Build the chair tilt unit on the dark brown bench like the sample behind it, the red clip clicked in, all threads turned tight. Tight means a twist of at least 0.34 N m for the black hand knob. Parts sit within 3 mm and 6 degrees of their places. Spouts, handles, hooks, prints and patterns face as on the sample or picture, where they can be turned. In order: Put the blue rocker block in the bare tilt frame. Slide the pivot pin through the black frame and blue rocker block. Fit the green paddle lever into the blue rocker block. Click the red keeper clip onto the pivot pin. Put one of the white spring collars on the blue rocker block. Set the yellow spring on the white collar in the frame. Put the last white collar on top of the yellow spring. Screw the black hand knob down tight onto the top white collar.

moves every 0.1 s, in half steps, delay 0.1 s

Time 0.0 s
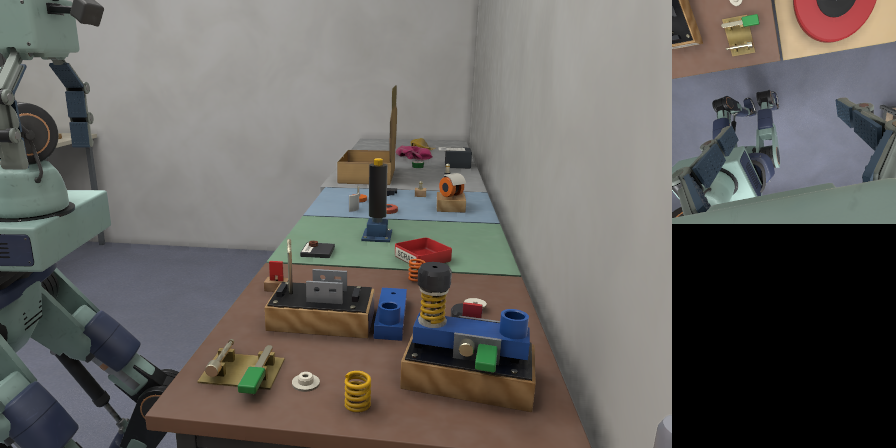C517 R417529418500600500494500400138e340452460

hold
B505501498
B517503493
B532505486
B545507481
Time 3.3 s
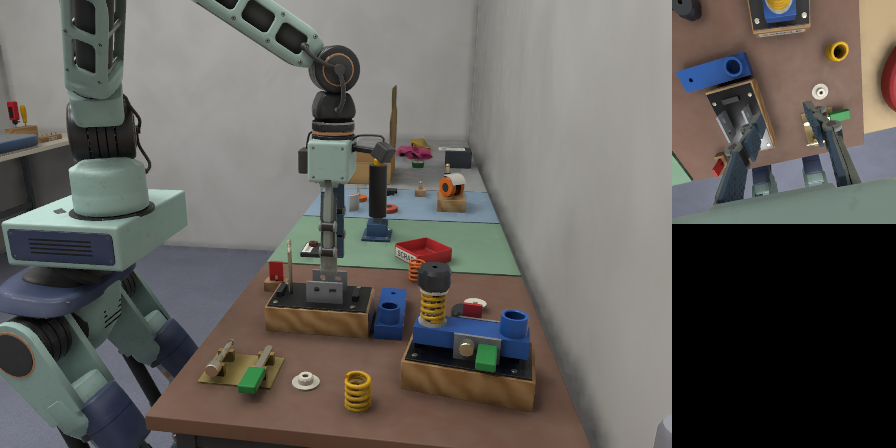C517 R507578459499600500484499401061e432465446

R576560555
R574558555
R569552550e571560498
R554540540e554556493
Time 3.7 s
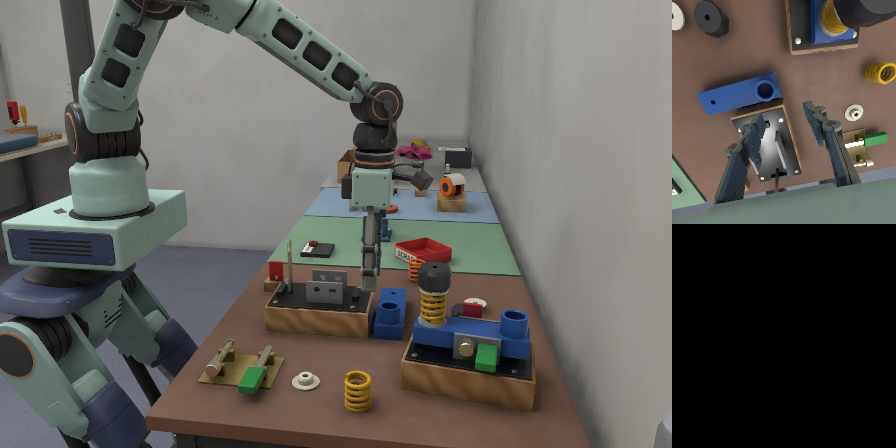C517 R523591471499600500484499401061e451478446

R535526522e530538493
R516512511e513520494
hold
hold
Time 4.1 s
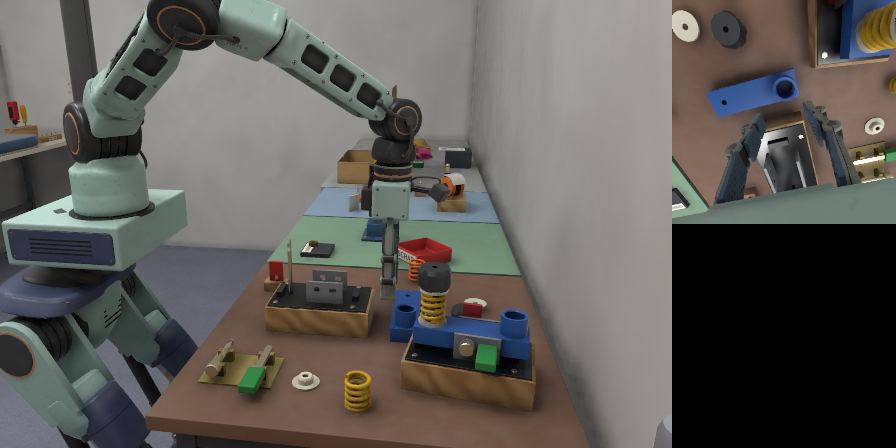C517 R527595474499600500484499401061e456483446

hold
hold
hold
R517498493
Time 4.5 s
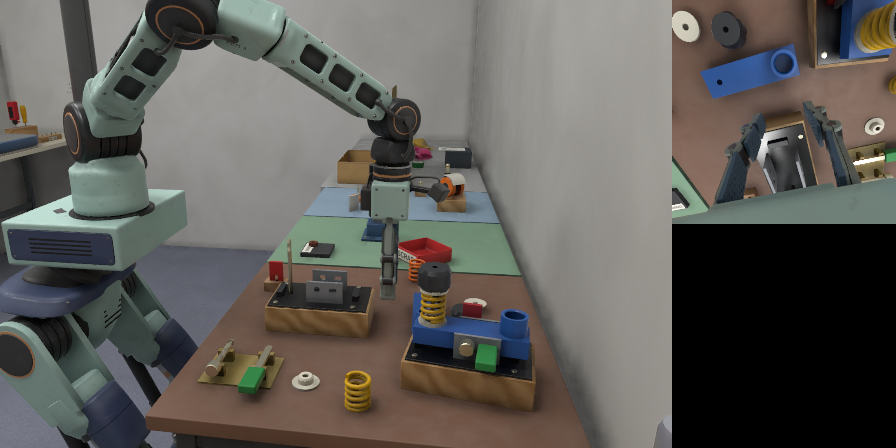C517 R527594474500600500484500401060e456483445

R537496484
R557498475
R566498473e530554491
R555500477500500498500
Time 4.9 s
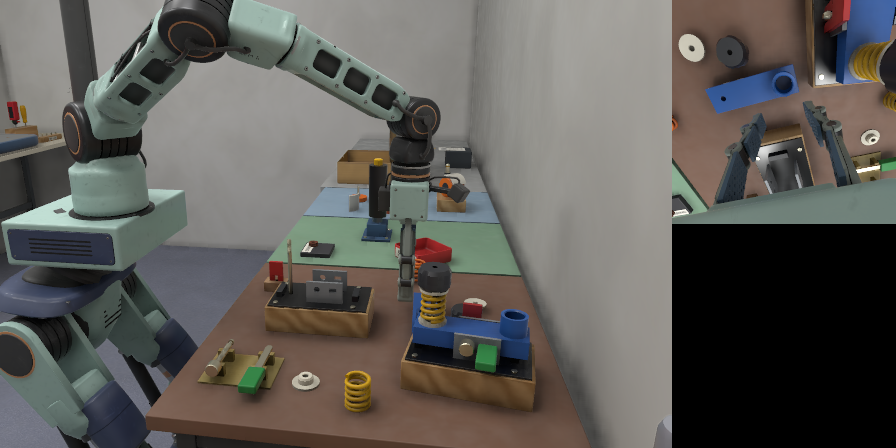C517 R538594469499600500484500401060e461491445

R536502482
R518498491
hold
R500500500
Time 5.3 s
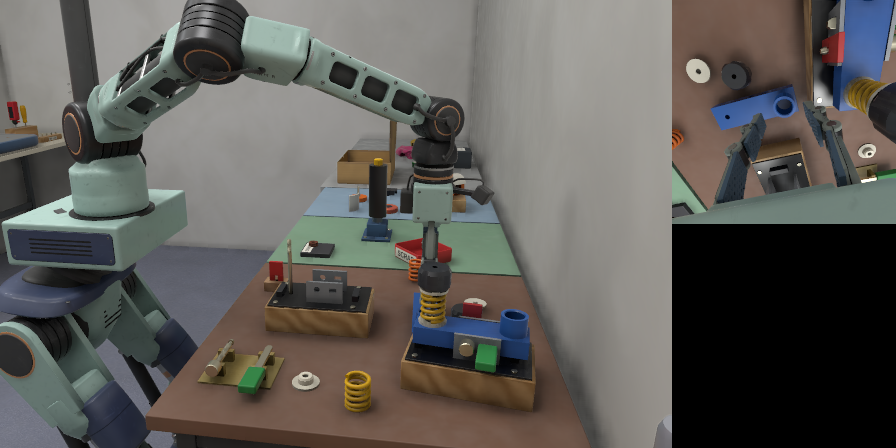C517 R543594467500600500484500401061e463495445

R500500500500500500500
hold
R500504500
R500520500
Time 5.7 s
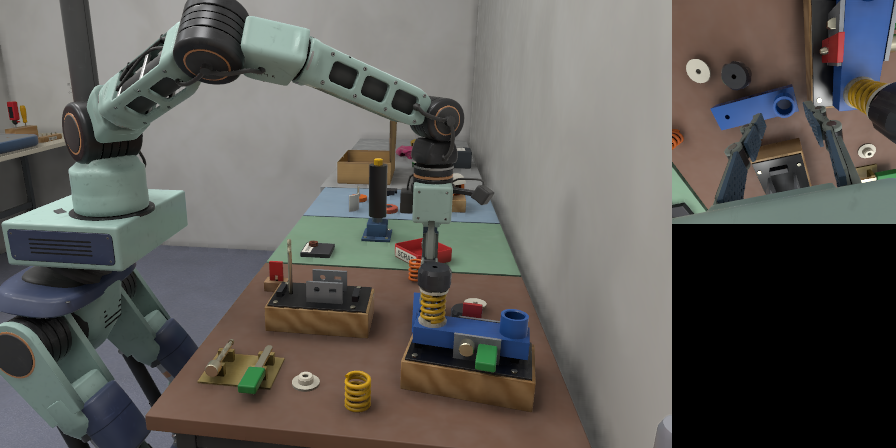C517 R543594467500600500484500401060e464495445

R500538500
R500548500
R500548500
R500542500
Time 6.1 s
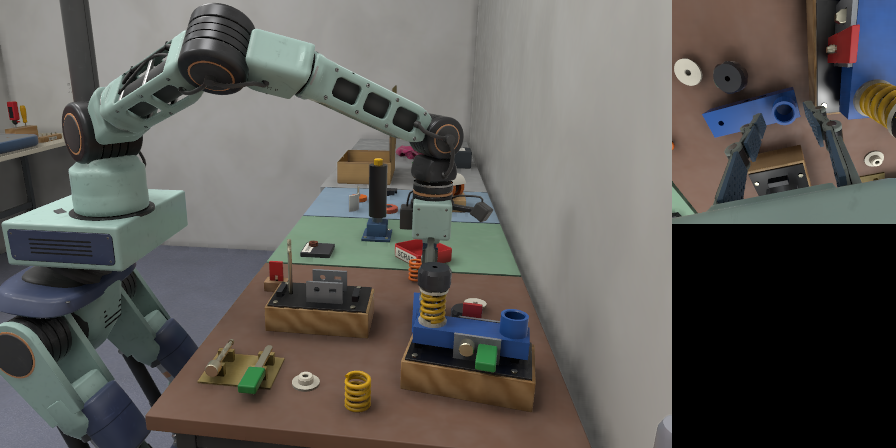C517 R543603467500600500484500401060e466500444

R500530500
R500516500
hold
R500500500
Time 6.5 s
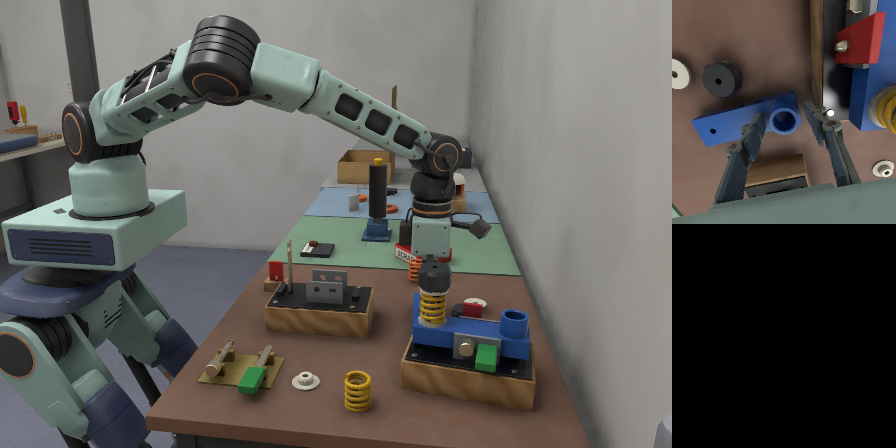C517 R543608467500600500484500401061e466502444

R500500500500500500463
hold
hold
hold
hold
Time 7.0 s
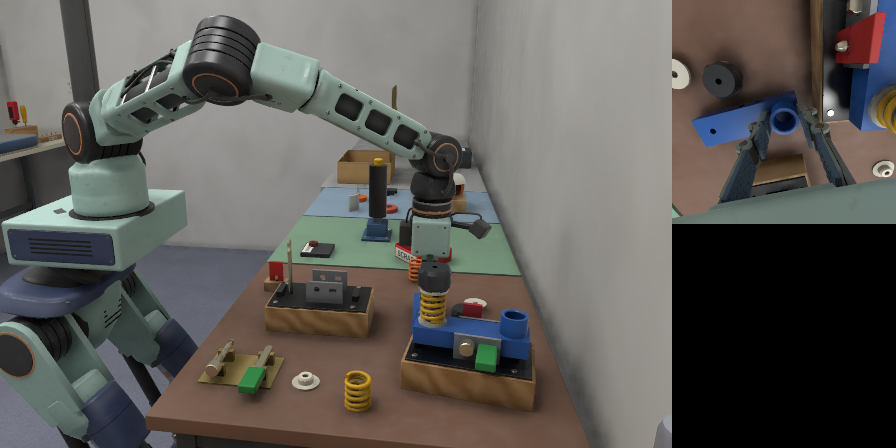C517 R543608467500600500484500401038e466502444

hold
hold
hold
hold
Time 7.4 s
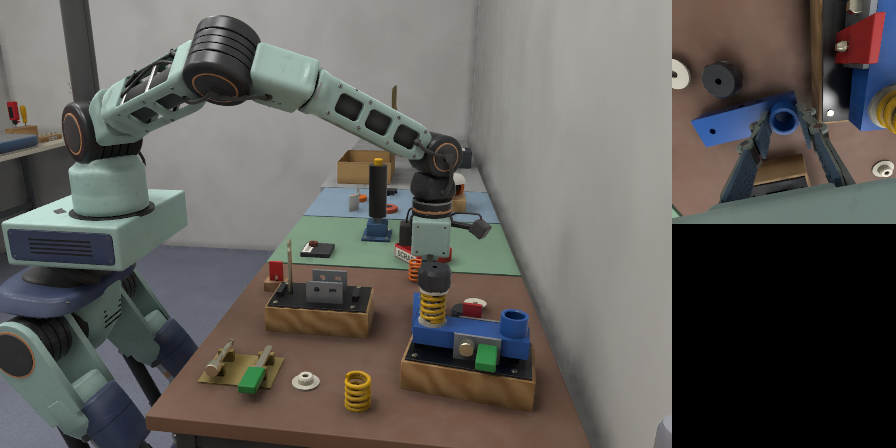C517 R543608467500600500484500401038e466502444

hold
R500480502500498500500
R497458504500492500500
R491432515502472498500
R479418527504454499500
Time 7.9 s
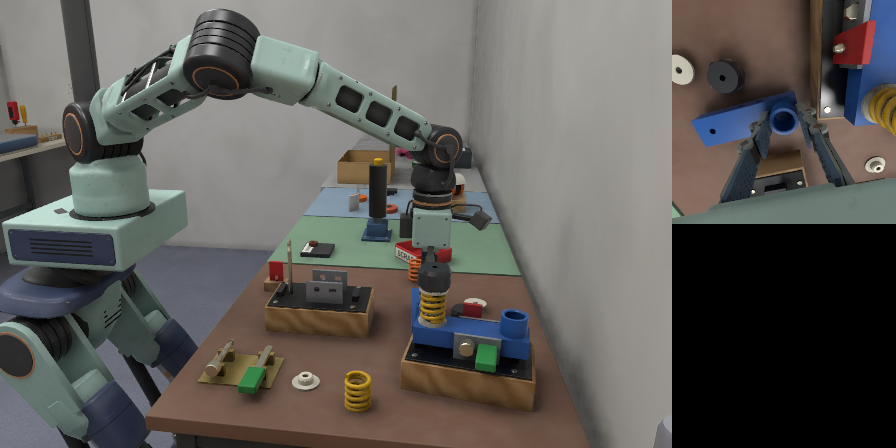C517 R542601468499600499494499400038e465498445

R472424532504442501500
R470436533504436503500
R470442535506434503500
R472440536506434501500
